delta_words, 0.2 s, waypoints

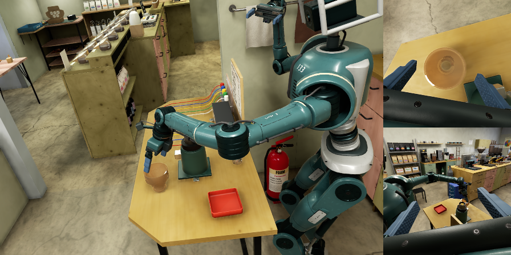R 267 277 1321, -53 7 -85, -84 -21 50, 110. L -219 660 895, -35 93 6, 42 10 90, 110. Base. Camera 798, -6 51 86, 99 12 0

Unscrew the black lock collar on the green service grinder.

R right 0 L right 15 up 22 away 11 tipnear 9 cw 24 tipright 1 B500500500
